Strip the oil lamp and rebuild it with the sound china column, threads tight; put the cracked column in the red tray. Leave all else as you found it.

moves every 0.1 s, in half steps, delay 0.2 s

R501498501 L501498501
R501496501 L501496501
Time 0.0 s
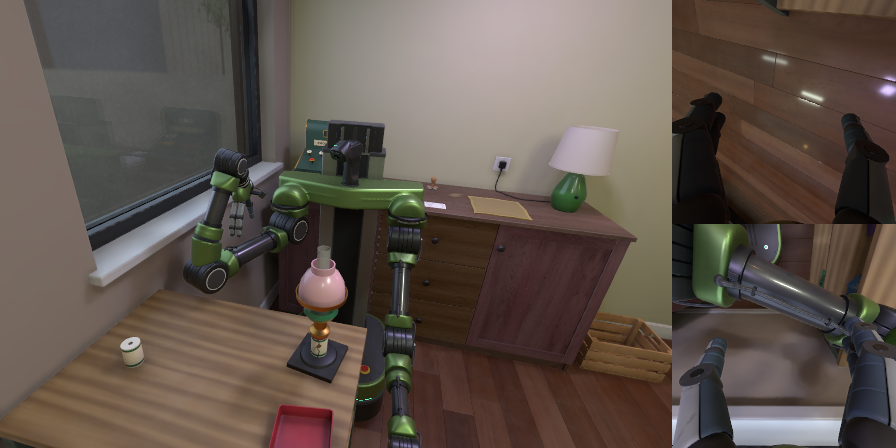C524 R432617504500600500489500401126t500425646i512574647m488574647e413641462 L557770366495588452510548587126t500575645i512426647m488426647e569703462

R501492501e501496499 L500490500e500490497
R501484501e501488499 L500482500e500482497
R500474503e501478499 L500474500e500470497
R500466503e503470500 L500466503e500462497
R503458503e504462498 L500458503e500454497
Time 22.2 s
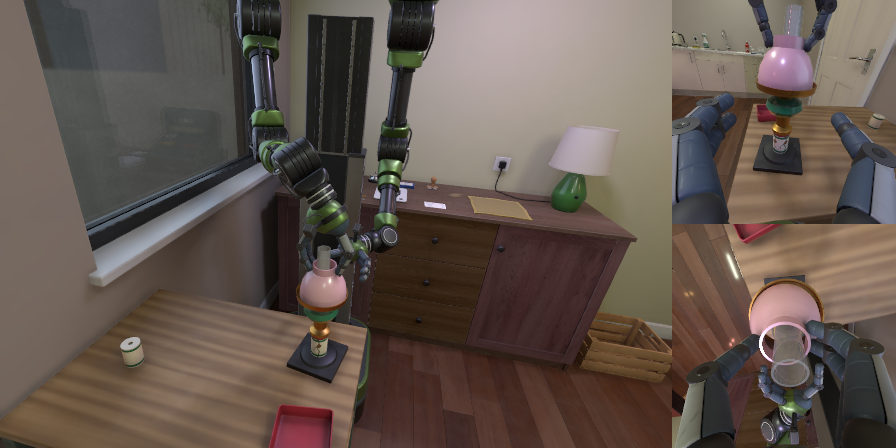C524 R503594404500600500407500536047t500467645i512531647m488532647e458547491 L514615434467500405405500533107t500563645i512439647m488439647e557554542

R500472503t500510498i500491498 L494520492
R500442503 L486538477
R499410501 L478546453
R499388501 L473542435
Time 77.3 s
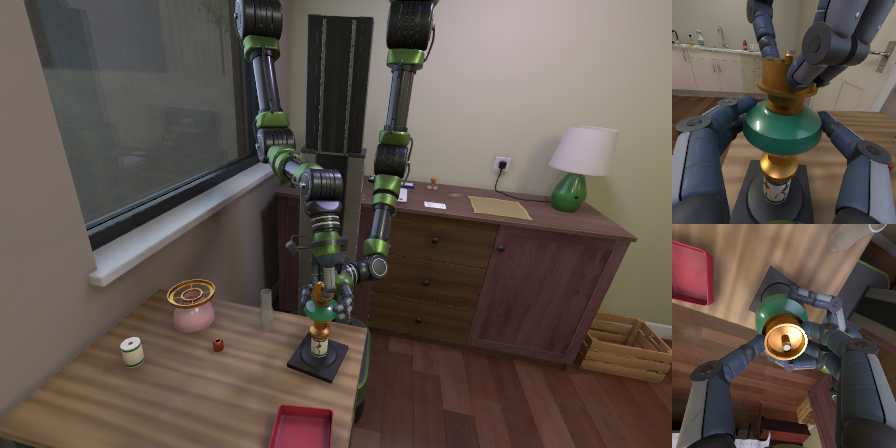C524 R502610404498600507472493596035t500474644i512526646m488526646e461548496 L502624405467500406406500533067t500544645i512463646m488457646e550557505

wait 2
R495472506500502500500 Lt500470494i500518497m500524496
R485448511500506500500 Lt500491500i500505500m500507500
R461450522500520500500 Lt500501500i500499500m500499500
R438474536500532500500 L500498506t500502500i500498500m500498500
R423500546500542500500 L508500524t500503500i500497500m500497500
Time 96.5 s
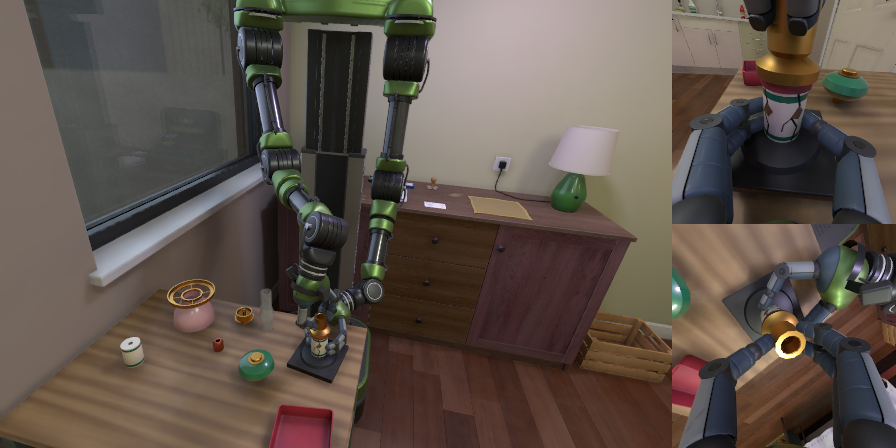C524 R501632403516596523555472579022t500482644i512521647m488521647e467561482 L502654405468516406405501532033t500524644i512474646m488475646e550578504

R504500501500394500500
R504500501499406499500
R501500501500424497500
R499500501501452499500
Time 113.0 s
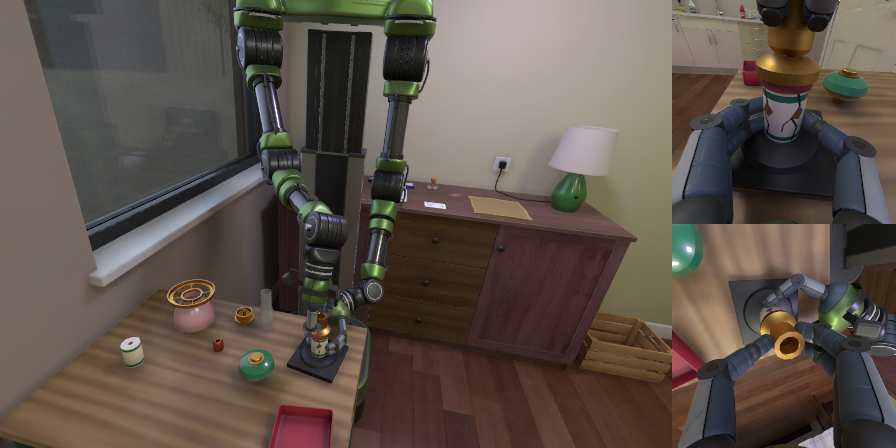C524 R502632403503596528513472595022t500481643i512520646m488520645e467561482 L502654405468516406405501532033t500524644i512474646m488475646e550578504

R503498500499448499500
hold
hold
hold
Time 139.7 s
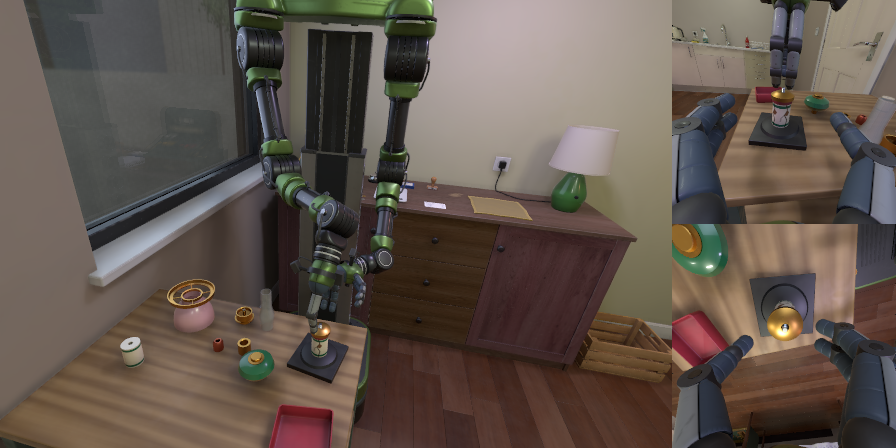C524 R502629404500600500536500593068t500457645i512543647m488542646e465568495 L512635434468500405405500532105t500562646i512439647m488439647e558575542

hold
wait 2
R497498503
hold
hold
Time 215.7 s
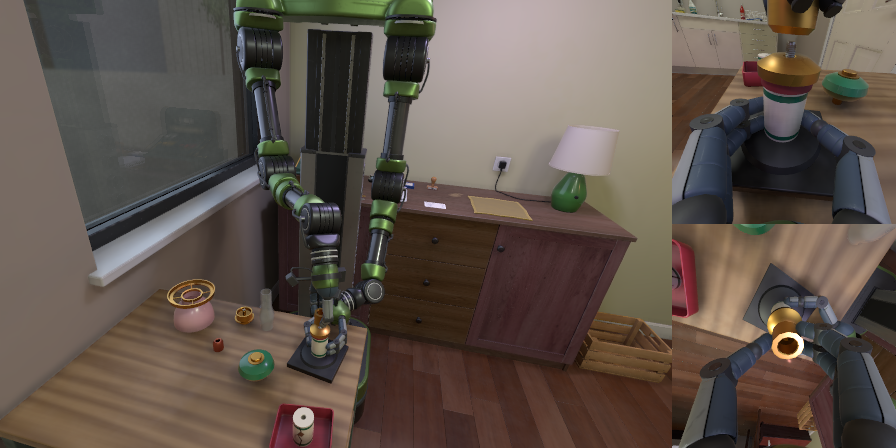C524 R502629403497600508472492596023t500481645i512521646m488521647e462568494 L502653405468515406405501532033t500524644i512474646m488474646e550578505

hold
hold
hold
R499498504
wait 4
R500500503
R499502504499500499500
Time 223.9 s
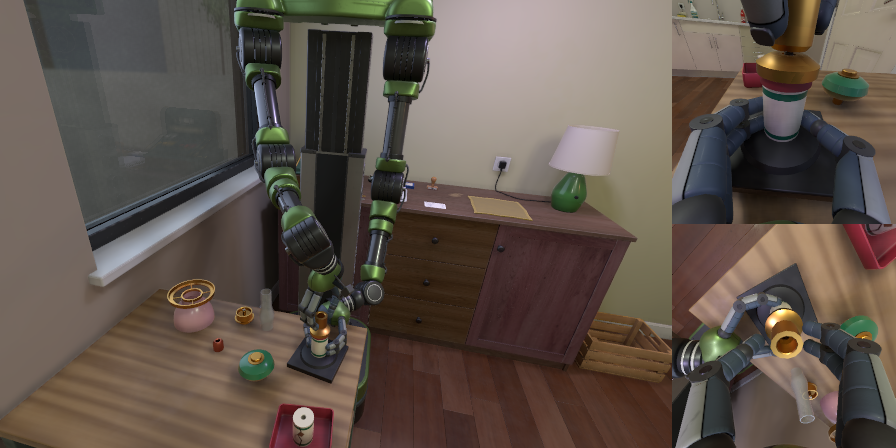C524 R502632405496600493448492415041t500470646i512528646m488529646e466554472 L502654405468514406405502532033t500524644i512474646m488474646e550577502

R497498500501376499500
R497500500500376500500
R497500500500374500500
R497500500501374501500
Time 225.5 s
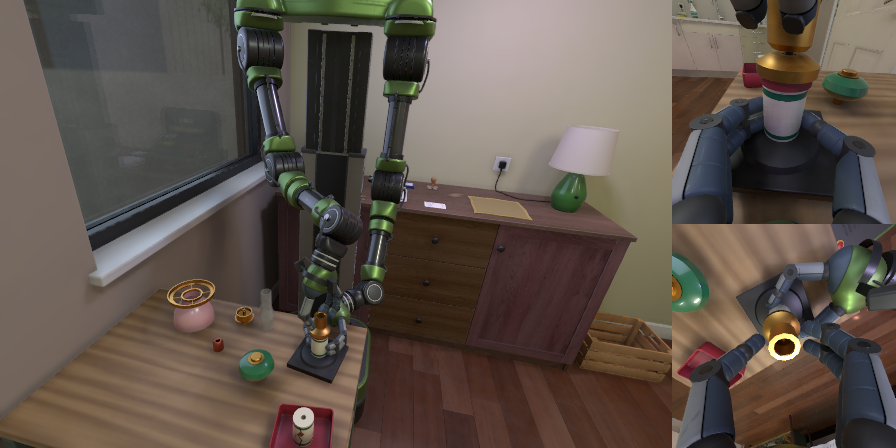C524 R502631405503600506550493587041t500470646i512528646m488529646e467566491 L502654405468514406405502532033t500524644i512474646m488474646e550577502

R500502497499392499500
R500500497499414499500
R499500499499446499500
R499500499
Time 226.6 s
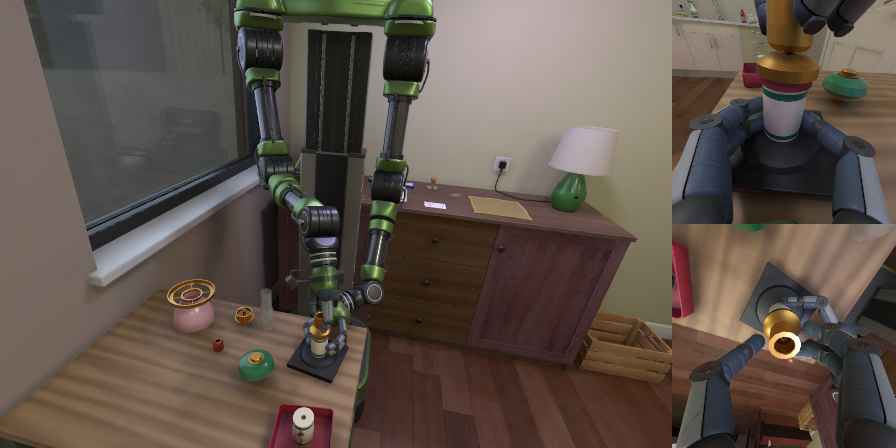C524 R502631404498600507472493596041t500470646i512528646m488529646e461569495 L502654405468514406405502532033t500524644i512474646m488474646e550577502

hold
R499500499
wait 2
R499500499500502500500t500509500i500492501m500493501
R500500497500506500500t500512500i500489501m500489501
R500500497500518500500t500512500i500488500m500489500
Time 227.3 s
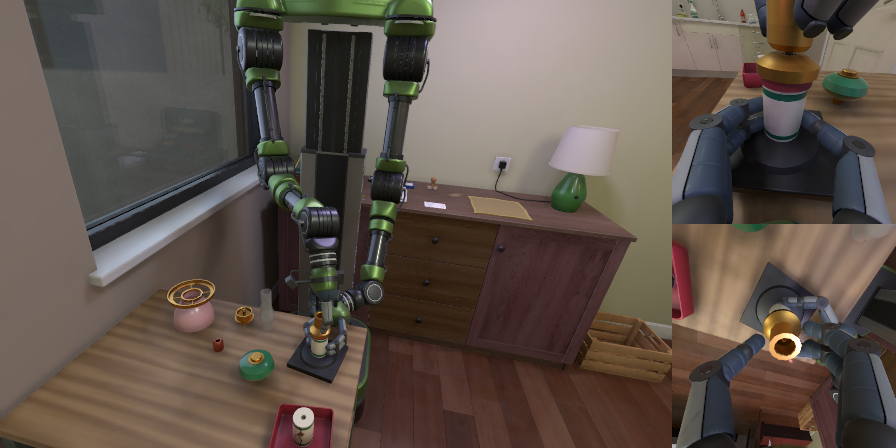C524 R502632404498600507472493596041t500470646i512528646m488529646e461569495 L502654405468514406405502532033t500524644i512474646m488474646e550577502

R500500497500532500500t500505499i500496499m500497499
R497502500500556500500t500515493i500489495m500490496
R497502500500578500500t500529484i500479490m500479491
R497500500500600500500t500535478i500473486m500473487
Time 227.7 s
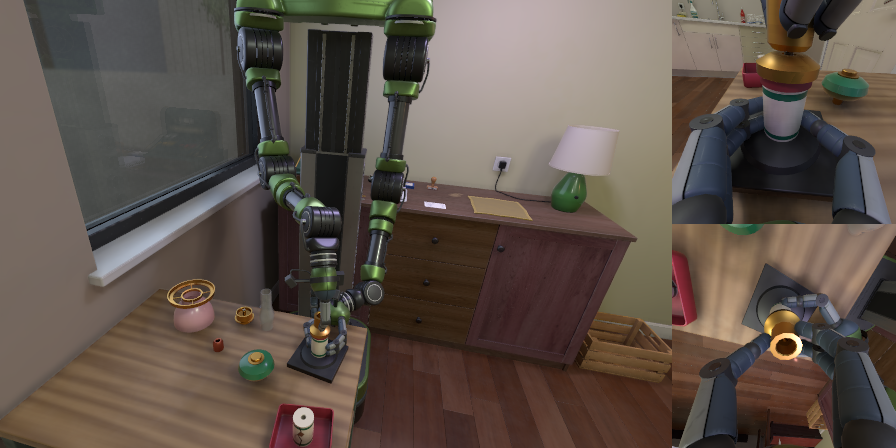C524 R502632404499600507482493598025t500478646i512520647m488521647e462569495 L502654405468514406405502532033t500524644i512474646m488474646e550577502

R497500500500612500500i500474488m500474488
R497498500500618500500t500535480i500472487m500472488
R499498501500620500500
R499498501500622503500
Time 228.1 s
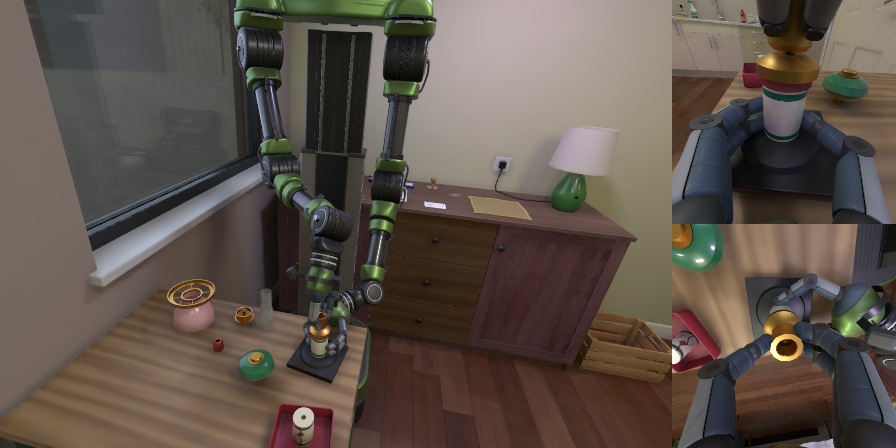C524 R502632404503600507537493592021t500481644i512519646m488519646e466567492 L502654405468514406405502532033t500524644i512474646m488474646e550577502

R499498501500622503500m500472487
R499498501501622501500
R499498501500620500500
R499498501501620501500
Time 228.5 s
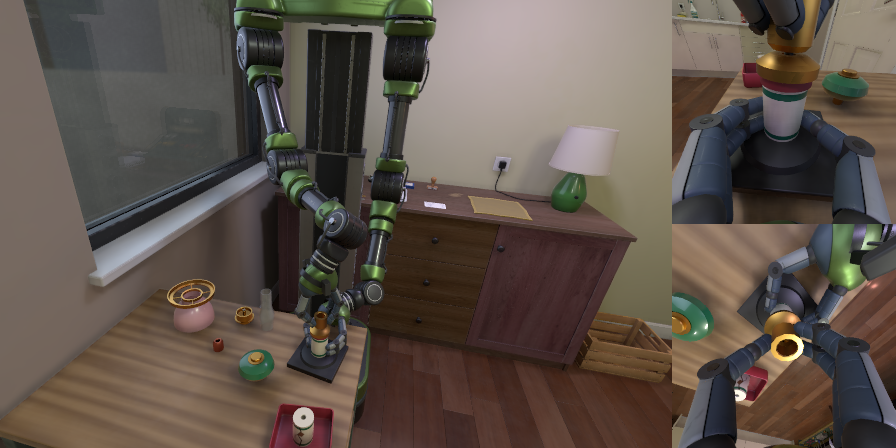C524 R501632404507600502594493532021t500481644i512519646m488519646e473558481 L502654405468514406405502532033t500524644i512474646m488474646e550577502

R501498501501620501500
R501498501503622500500
R500498500501622499500
R500498500501622499500
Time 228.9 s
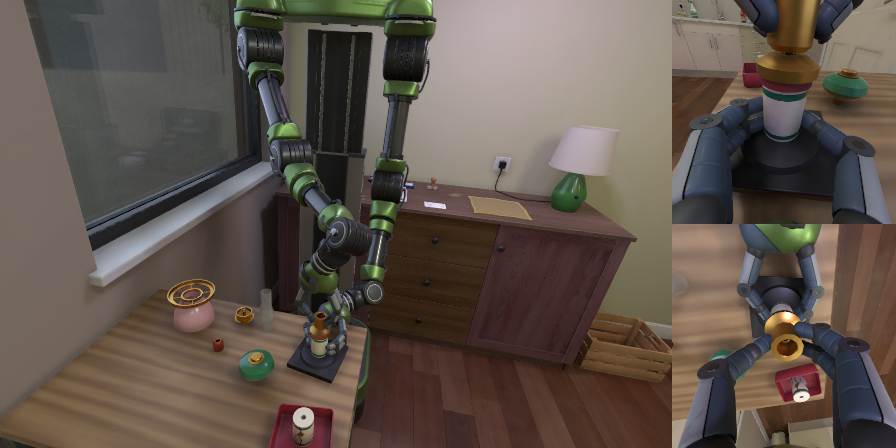C524 R502632405506600496591493459021t500481644i512519646m488519646e476549471 L502654405468514406405502532033t500524644i512474646m488474646e550577502

R500498500501620499500
R501498499501620499500
R501498499501622499500
R501498499501622499500
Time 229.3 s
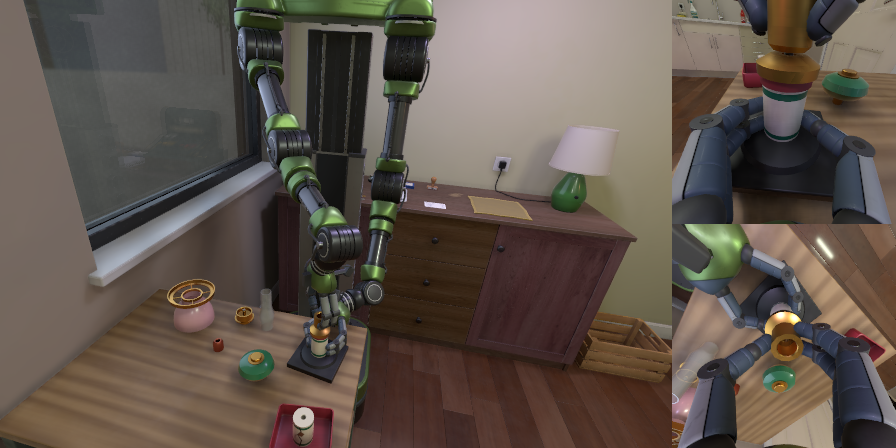C524 R502632405502600492537492408021t500481644i512519646m488519646e473545466 L502654405468514406405502532033t500524644i512474646m488474646e550577502

R500498497500622497500
R500498497500622497500
R500498497500622497500
R500498497500622497500
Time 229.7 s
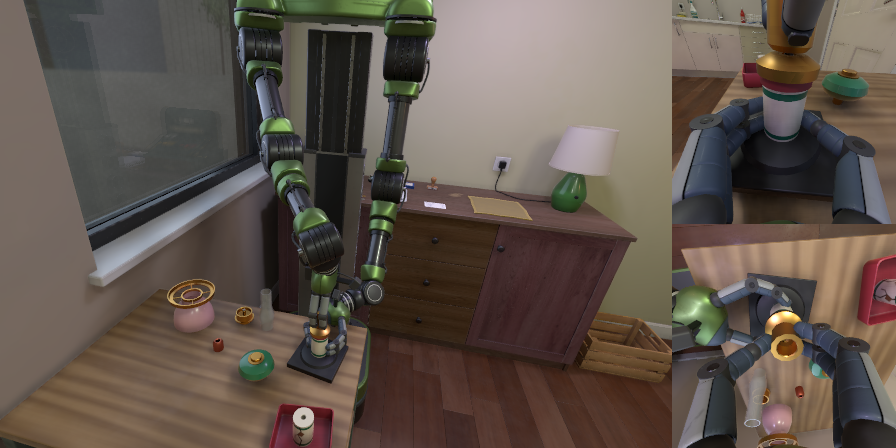C524 R502632405496600493463492407021t500481644i512519646m488519646e467552470 L502654405468514406405502532033t500524644i512474646m488474646e550577502

R500498497500622497500
R498498496500622497500
R497498497498622496500
R497498497497622497500
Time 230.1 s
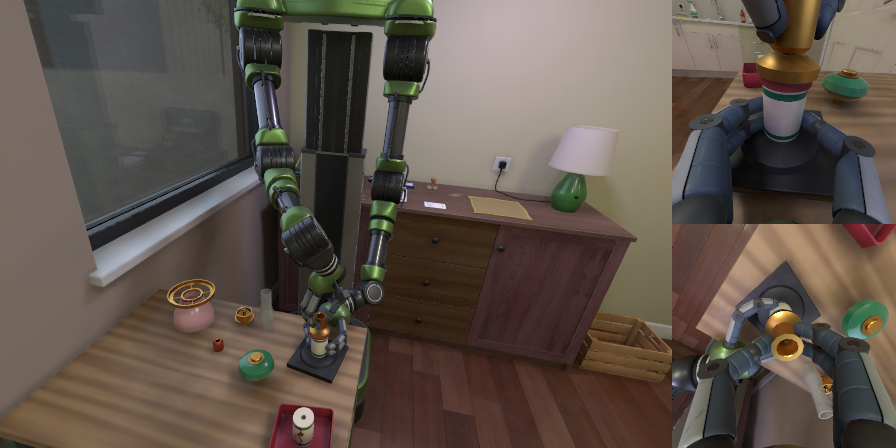C524 R503632405492600497414492450021t500481644i512519646m488519646e463559477 L502654405468514406405502532033t500524644i512474646m488474646e550577502

R497498497499622499500
R497498497499622499500
R496498499499618499500
R496498499496604499500
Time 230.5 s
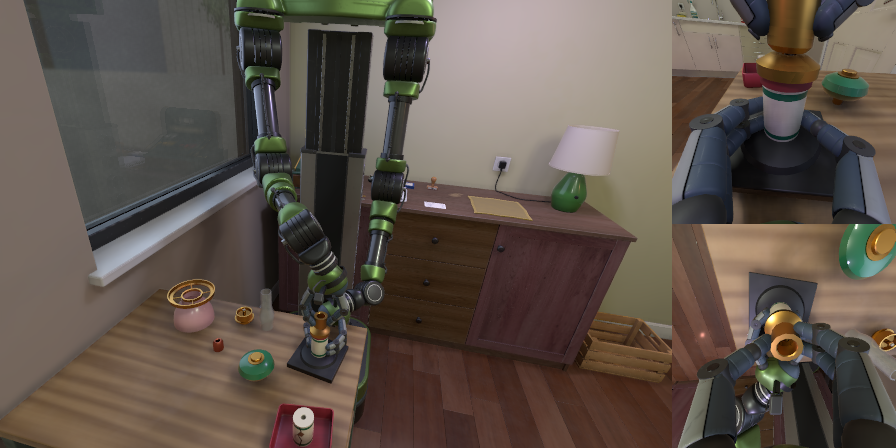C524 R503632404492600504406492533021t500481644i512519646m488519646e460567489 L502654405468514406405502532033t500524644i512474646m488474646e550577502

R496498499496584499500
R499496499497552500500
hold
hold
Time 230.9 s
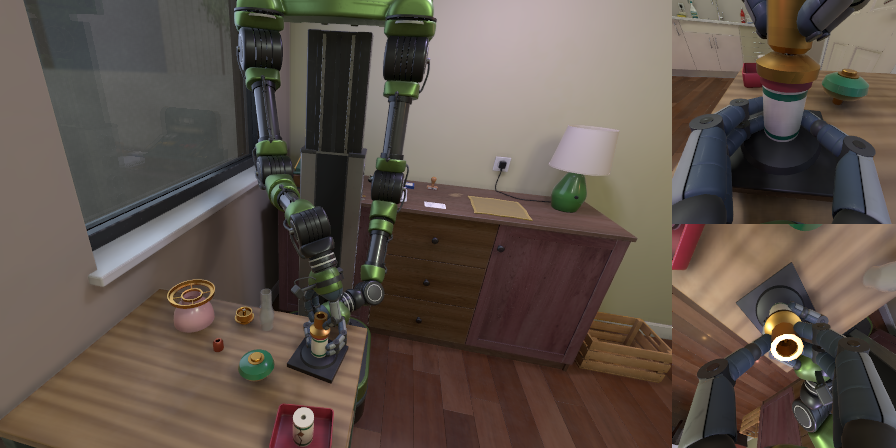C524 R502632404496600506442493581021t500481644i512519646m488519646e460569494 L502654405468514406405502532033t500524644i512474646m488474646e550577502

hold
R497496500499500499500
hold
hold
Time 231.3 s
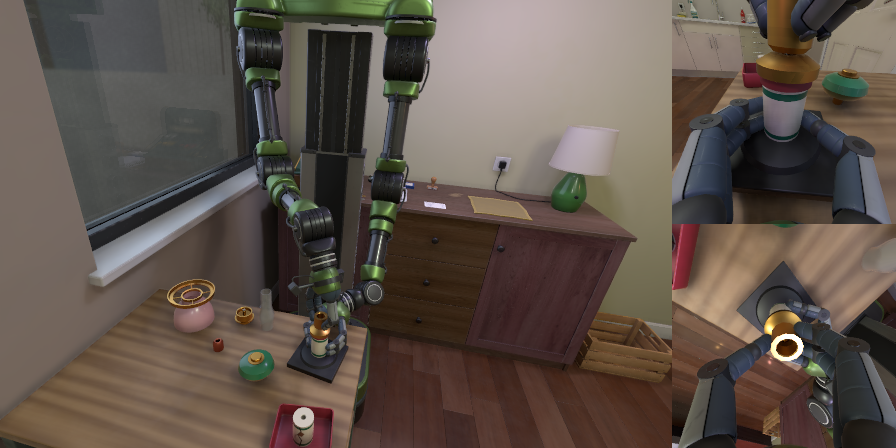C524 R502632404496600506447493585021t500481644i512519646m488519646e461569494 L502654405468514406405502532033t500524644i512474646m488474646e550577502

R500500500500500500500
hold
hold
hold
R500500500500500500500t500534482
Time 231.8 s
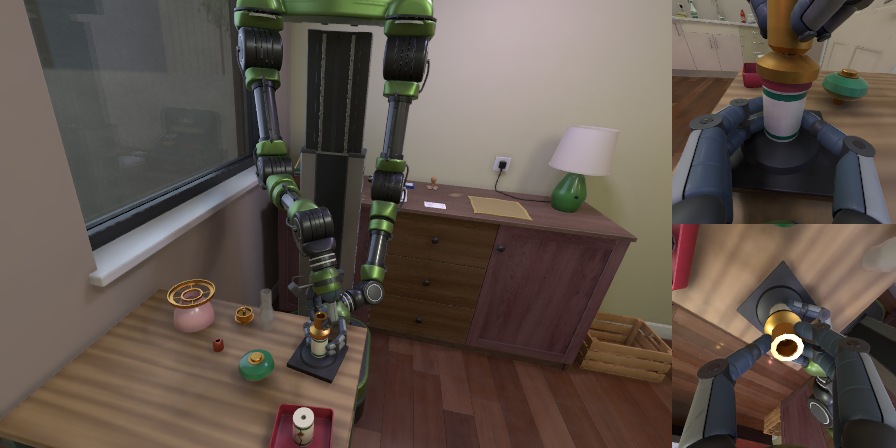C524 R502632404496600506447493585021t500481644i512519646m488519646e461569494 L502654405468514406405502532033t500524644i512474646m488474646e550577502

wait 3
Rt500533483
R500498500500498500500t500517493i500486495m500486495
R499498501499492499500t500499500i500500501m500500501
R499498501499474499500t500499500i500502500m500502500
R500498500500452500500t500498500i500503500m500503500
R500500500500422500500t500498499i500504499m500504499
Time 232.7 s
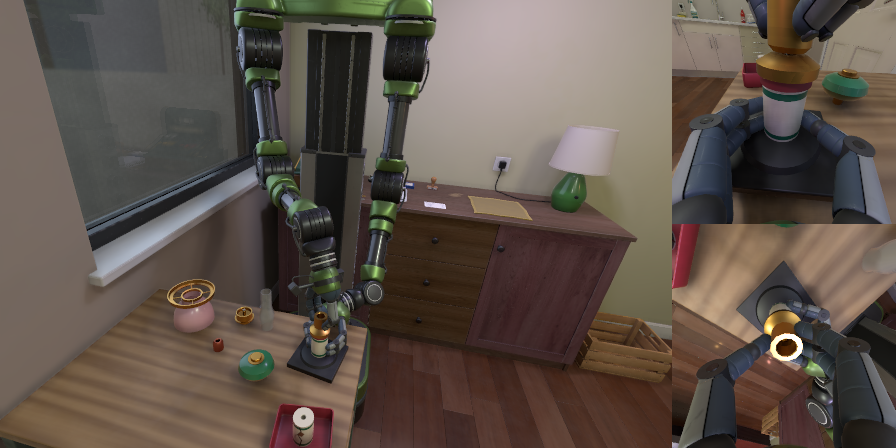C524 R502632404496600506442493581025t500478644i512520647m488520646e460569494 L502654405468514406405502532033t500524644i512474646m488474646e550577502

R500500500500396500500t500494500i500508500m500507500
R500500500500382500500t500492500
R500500500500376500500t500493502
R500498500500374497500t500497501
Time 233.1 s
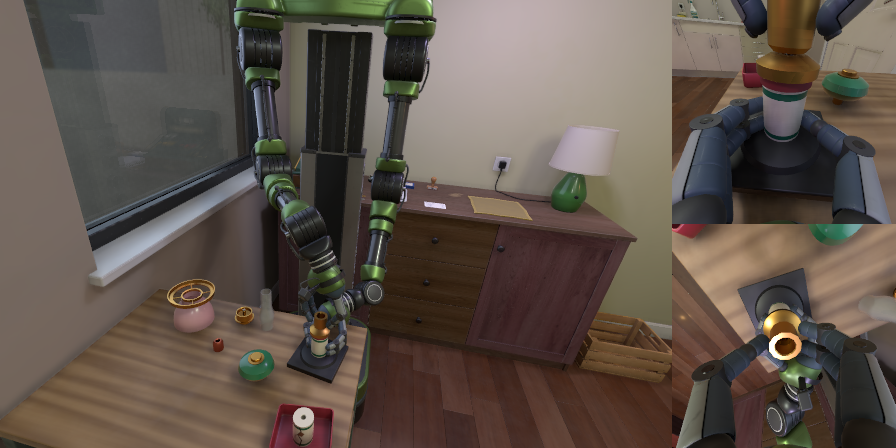C524 R502632405493600503407492536036t500473644i512527646m488526646e460567490 L502654405468514406405502532033t500524644i512474646m488474646e550577502

R500500500501374499500t500500501m500502501
R499500499501374499500
R499500499501374499500
R499498501501374499500
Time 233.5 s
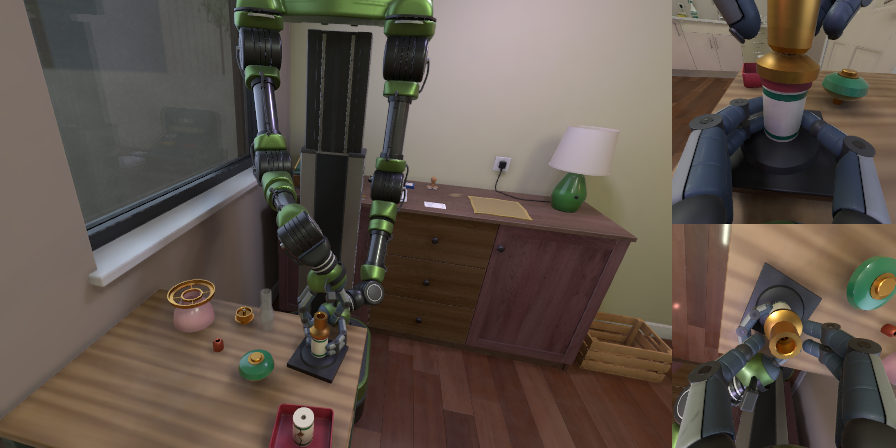C524 R502632405493600497405492469042t500470645i512529646m488528646e461562482 L502654405468514406405502532033t500524644i512474646m488474646e550577502

R499498501500374500500
R499500501501376501500
R497500500501376501500
R497500500501374501500
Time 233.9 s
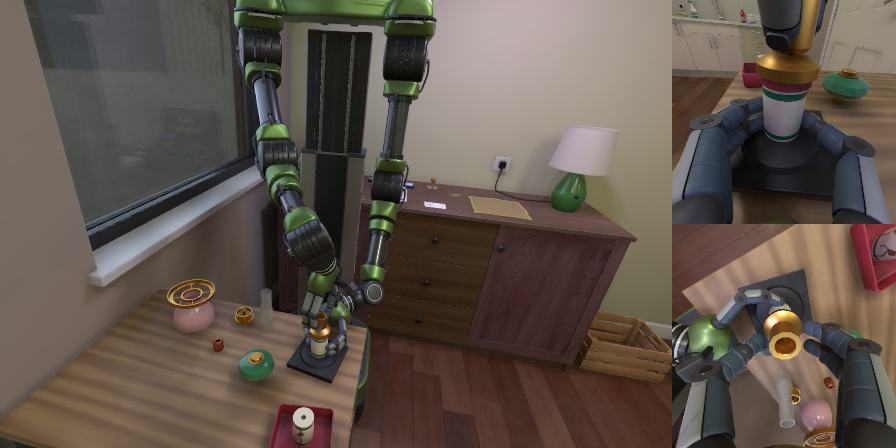C524 R502632405497600493456492410042t500470646i512529646m488529647e466553472 L502654405468514406405502532033t500524644i512474646m488474646e550577502

R497500500501374501500
R499498501501374501500
R499498499501374501500
R497500500501374501500
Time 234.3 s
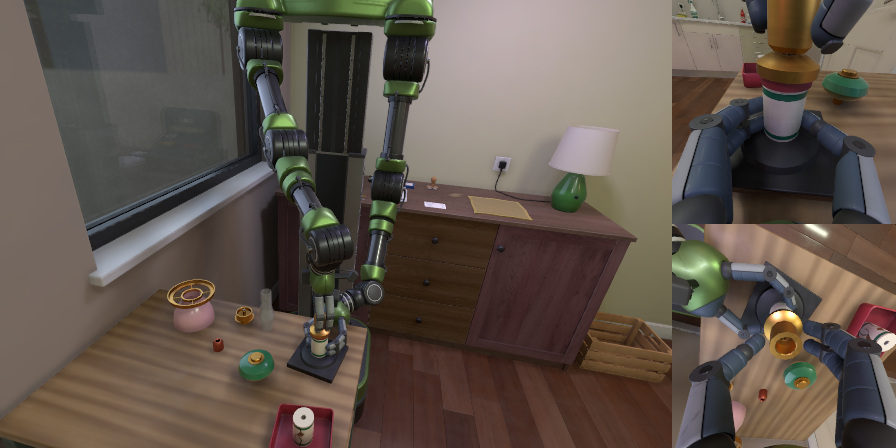C524 R502632404503600493542492410042t500470646i512529646m488529647e474544465 L502654405468514406405502532033t500524644i512474646m488474646e550577502

R497500497500376500500
R499500499500376500500
R499500499500374500500
R499500499499374501500
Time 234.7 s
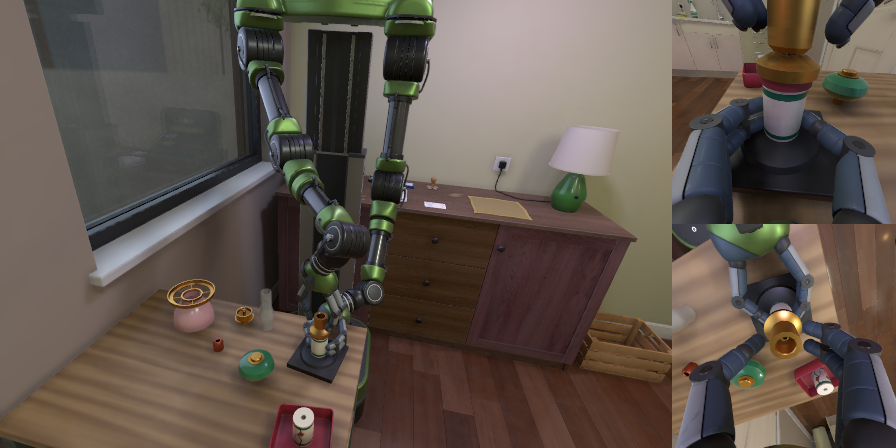C524 R502632404507600497590492457042t500470646i512529646m488529647e476548470 L502654405468514406405502532033t500524644i512474646m488474646e550577502

R497502497499374501500
R499502499499374501500
R499500499500374500500
R499500499500376500500
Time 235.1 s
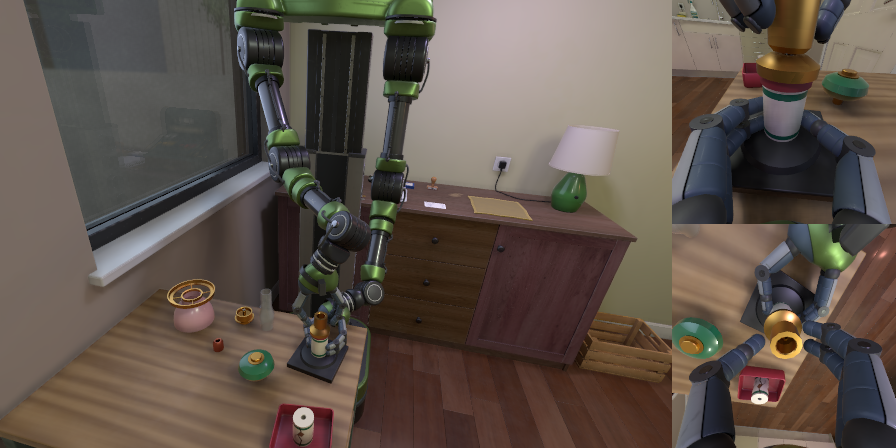C524 R502632404507600503589493544042t500470646i512529646m488529647e472560484 L502654405468514406405502532033t500524644i512474646m488474646e550577502

R499500499499376501500
R501502499499374501500
R501502499500378500500
R500500497499392499500
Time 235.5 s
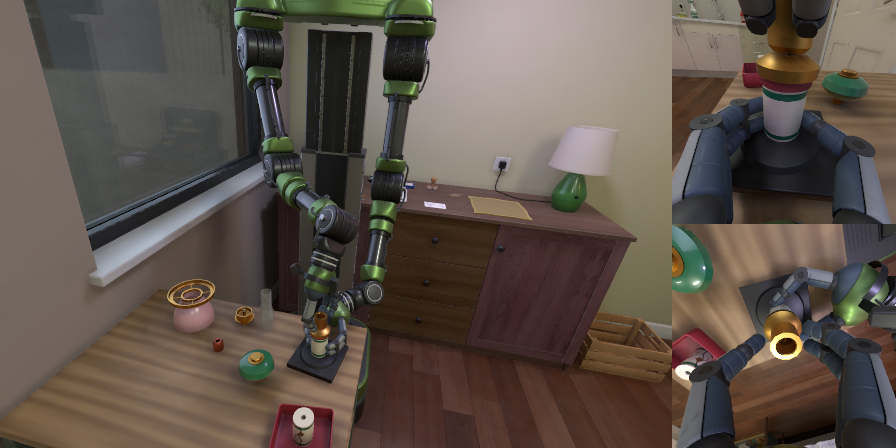C524 R502632404502600507531493595042t500470646i512529646m488529647e466567492 L502654405468514406405502532033t500524644i512474646m488474646e550577502

R500500497499412499500
R499500499499446499500
hold
R499500499500494500500
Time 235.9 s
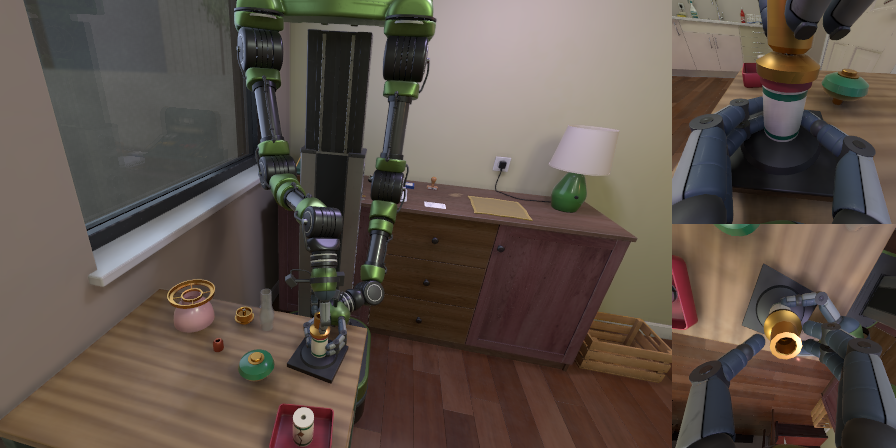C524 R502632404498600507478493597042t500470646i512529646m488529647e462569494 L502654405468514406405502532033t500524644i512474646m488474646e550577502

hold
hold
R499502499500502500500t500504500i500496500m500495500
R499502499500506500500t500512500i500489500m500487500
R499502499500518500500t500512500i500489500
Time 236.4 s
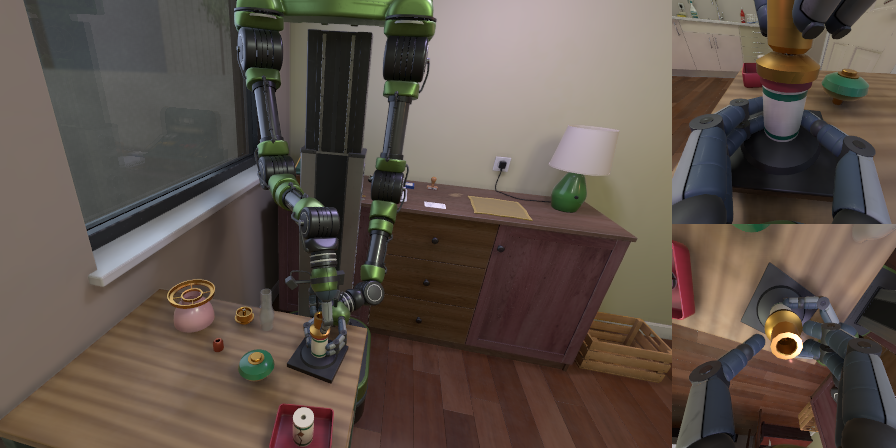C524 R502632404498600506472493596041t500470646i512529646m488529647e462569495 L502654405468514406405502532033t500524644i512474646m488474646e550577502

R500500500500534500500t500502499i500499500m500498499
R497500500500556500500t500509496i500494498m500492497
R497502500500578500500t500521490i500485494m500483493
R497502500500598500500t500524489i500482493m500481493
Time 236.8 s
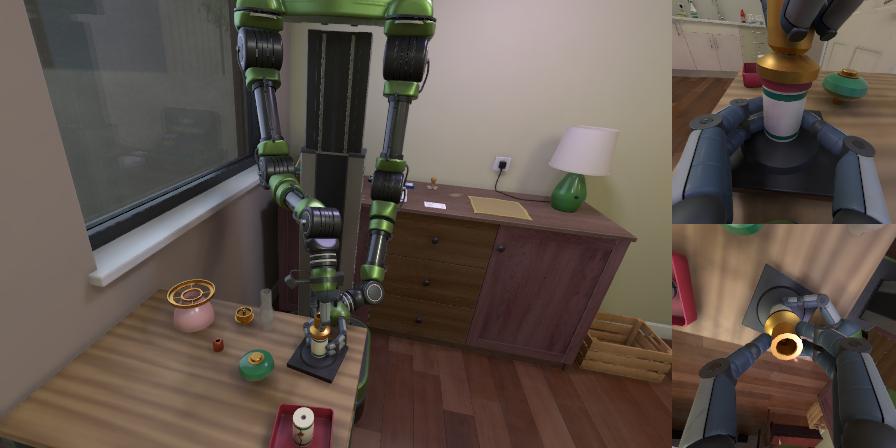C524 R502632404499600507486493599027t500477646i512522647m488522647e463569494 L502654405468514406405502532033t500524644i512474646m488474646e550577502

R497500500500612500500
R497500500500618500500t500525488i500482493m500480492
R497500500500620500500t500529485i500479491m500477490
R499500501500620500500t500531482i500476489m500474488
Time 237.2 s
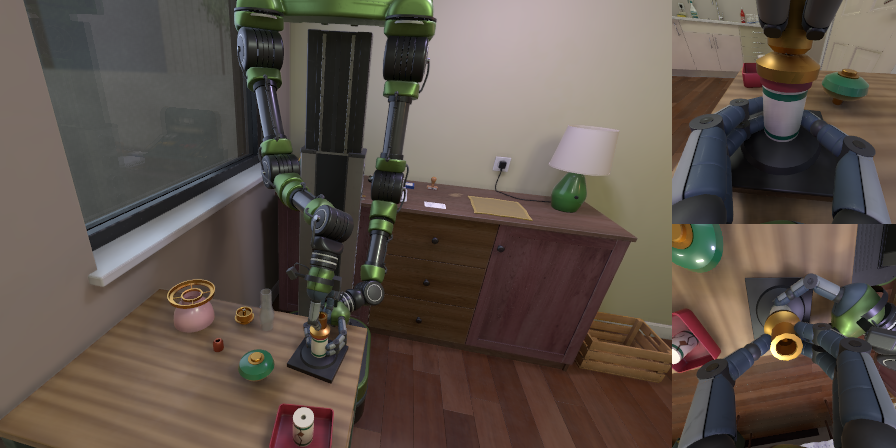C524 R502632404504600506546493588022t500480644i512519645m488520646e467565490 L502654405468514406405502532033t500524644i512474646m488474646e550577502

R499498501501622501500t500532481i500474488m500473487
R499498501501622501500t500532482
R499498501501620501500
R499498501500620500500
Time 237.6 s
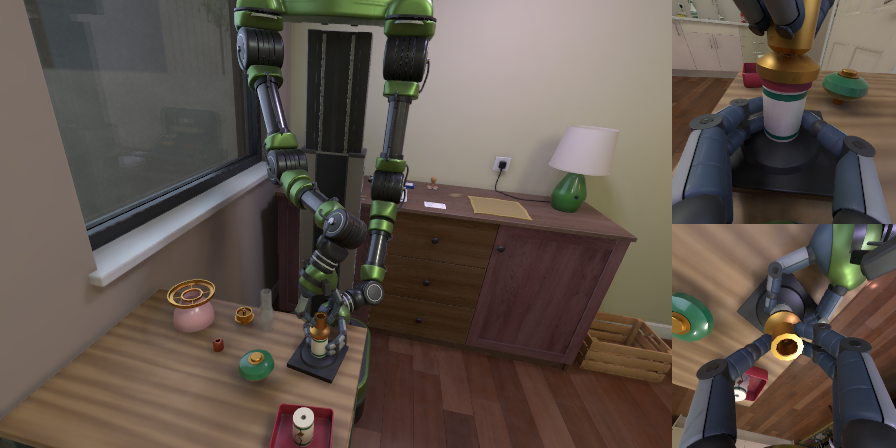C524 R501632404507600502594492532021t500481643i512519645m488519646e473558481 L502654405468514406405502532033t500524644i512474646m488474646e550577502

R501498501500620500500
R501498501500620500500
R500498500501620501500
R500498500501620499500
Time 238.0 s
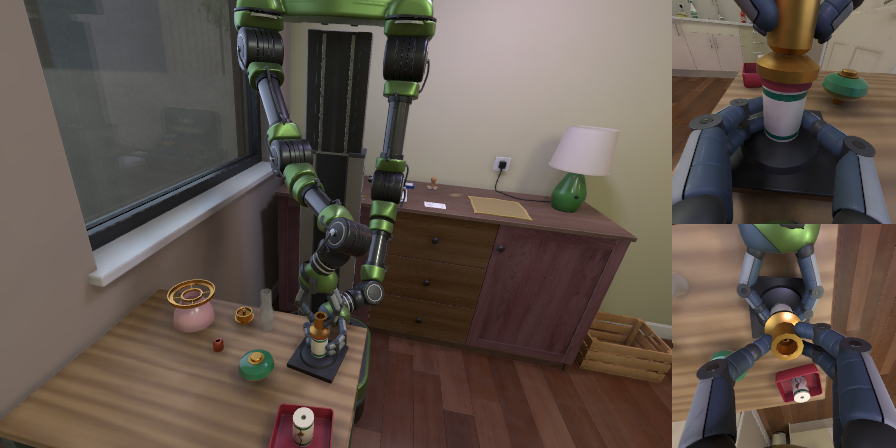C524 R501632405507600497594492467021t500481643i512519645m488519646e475551473 L502654405468514406405502532033t500524644i512474646m488474646e550577502

R501498499501620499500
R501498499501622499500
R501498499501622499500
R501498499500622500500
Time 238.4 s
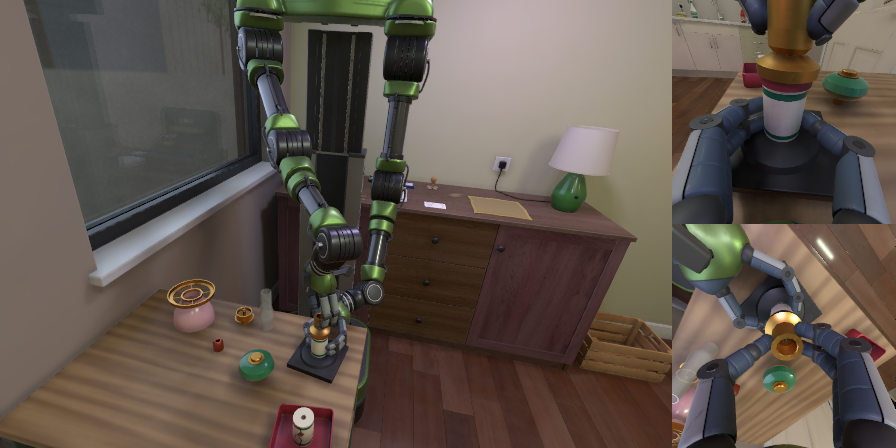C524 R502632405503600493546493411021t500481643i512519645m488519646e474544466 L502654405468514406405502532033t500524644i512474646m488474646e550577502

R500498497500620500500
R500498497499620499500
R500498497500620497500
R498498496500622497500
